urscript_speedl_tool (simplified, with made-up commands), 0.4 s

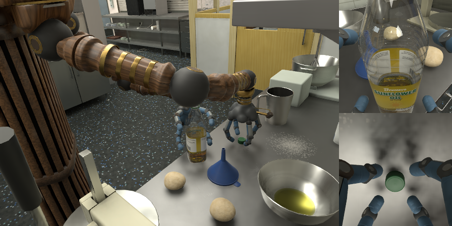R 283 642 902, 1 100 0, -99 1 -16, 67, tips 0 -42 180, 45 0 180, 0 44 179, -44 0 179. L 62 559 821, 12 29 -95, -69 -66 -29, 159, tips 0 89 179, 90 -1 179, 0 -90 179, -89 1 179. Camera 672, -4 48 88, 100 8 0

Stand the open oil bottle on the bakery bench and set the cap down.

right: speedl(in_tool([-0.002, -0.017, -0.149, 0.28, -0.01, 0.00]), a=5)
right: rq_move(171)
right: set_thumb([0.000, 0.001, -0.003])
right: set_index([-0.005, 0.000, -0.003])
right: set_middle([0.000, -0.007, -0.002])
right: set_ring([0.003, 0.000, 0.000])
left: speedl(in_tool([0.002, 0.004, -0.053, 0.00, 0.00, 0.00]), a=5)
left: rq_move(47)
left: set_thumb([0.000, 0.000, 0.000])
left: set_index([0.000, 0.000, 0.000])
left: set_middle([0.000, 0.000, 0.000])
left: set_ring([0.000, 0.000, 0.000])
